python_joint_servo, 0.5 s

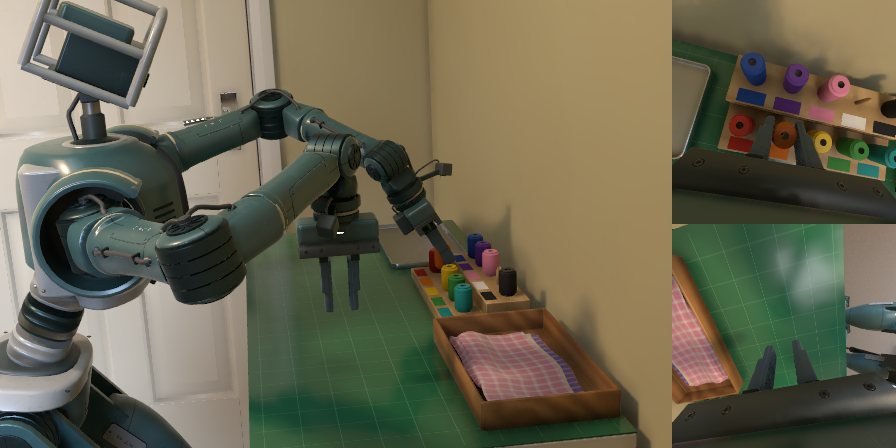R joints 101 63 -85 119 -78 101 -32, 380 -260 133, 0 0 -100, -100 1 0, 24. L joints 106 28 -113 87 78 -61 -115, 614 132 68, 50 0 -87, 1 -100 0, 27. Torso joints 253. Base. Camera 262 -1543 582, 9 96 -25, 99 -11 -6
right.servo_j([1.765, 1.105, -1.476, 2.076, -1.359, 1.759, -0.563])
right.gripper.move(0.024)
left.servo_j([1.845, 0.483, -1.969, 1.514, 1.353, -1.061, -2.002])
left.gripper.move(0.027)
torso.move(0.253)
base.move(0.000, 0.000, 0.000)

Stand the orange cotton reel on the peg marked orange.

left.servo_j([1.831, 0.482, -1.974, 1.513, 1.339, -1.051, -1.993])
left.gripper.move(0.000)
